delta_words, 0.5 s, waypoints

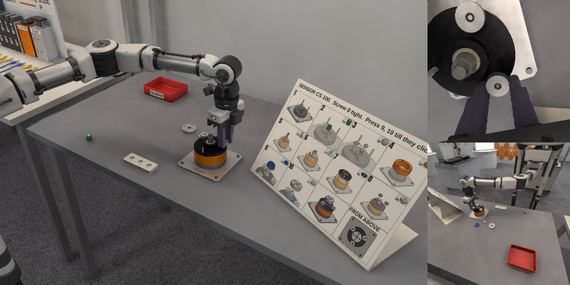R 36 611 898, 0 100 0, 64 0 77, 24. Base. Camera 693, 0 57 82, 100 0 0

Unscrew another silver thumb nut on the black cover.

R right 1 away 3 ccw 62 close 24 B500500500
